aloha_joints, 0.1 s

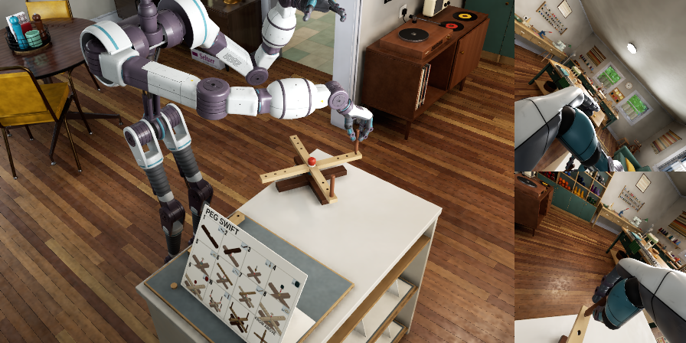R joints 92 -10 -94 47 85 -46 -1, 787 364 174, 2 -1 -100, 52 85 0, 5, tips 21 42 153, 34 67 155, 9 66 154. L joints 17 38 47 131 68 -71 79, 518 488 562, 68 -72 -12, -73 -68 -2, 119, tips 21 14 152, 30 -130 154, 6 -130 154. Torso joints 553. Base. Camera 1613 -1044 1329, -54 55 -64, 74 67 -6
[0.296, 0.668, 0.823, 2.287, 1.193, -1.238, 1.377, 1.00, 0.021, 0.014, 0.152, 0.030, -0.130, 0.154, 0.006, -0.130, 0.154, 1.606, -0.172, -1.634, 0.826, 1.479, -0.801, -0.018, 0.04, 0.021, 0.042, 0.153, 0.034, 0.067, 0.155, 0.009, 0.066, 0.154, 0.553, 0.000, 0.000, 0.000]

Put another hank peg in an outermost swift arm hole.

[0.296, 0.668, 0.823, 2.287, 1.194, -1.237, 1.376, 1.00, 0.021, 0.013, 0.152, 0.030, -0.130, 0.154, 0.006, -0.130, 0.154, 1.599, -0.180, -1.630, 0.805, 1.482, -0.798, -0.034, 0.00, 0.021, 0.051, 0.150, 0.032, 0.061, 0.153, 0.008, 0.063, 0.152, 0.553, 0.000, 0.000, 0.000]
